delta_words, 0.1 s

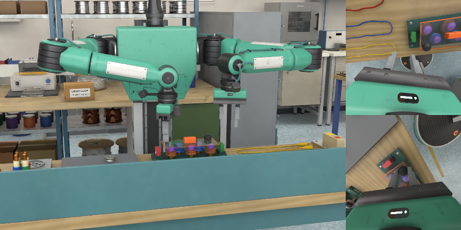R -20 423 1480, 0 100 0, 23 0 97, 25. L 194 388 1530, -1 100 0, -100 -1 9, 39. Base. Camera 500, 0 23 97, 100 0 0

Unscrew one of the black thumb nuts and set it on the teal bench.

R left 1 tipaway 1 ccw 29 close 25 L right 0 B500500500
